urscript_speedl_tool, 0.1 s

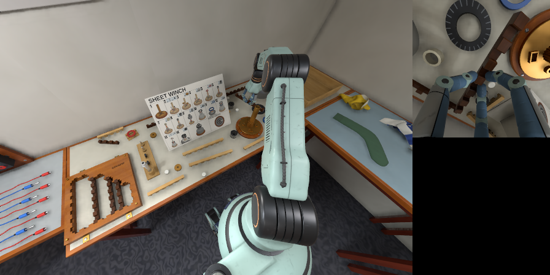R 277 613 687, -1 100 0, -72 0 -70, 17, tips 0 -16 147, 14 9 146, -14 9 147. Base. Camera 693, 0 83 55, 100 0 0

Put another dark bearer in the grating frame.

speedl(in_tool([0.035, 0.124, -0.223, 0.05, 0.07, -0.14]), a=5)
rq_move(252)
set_thumb([0.000, 0.000, 0.000])
set_index([0.000, 0.000, 0.000])
set_middle([0.000, 0.000, 0.000])
set_base([0.000, 0.000, 0.00])
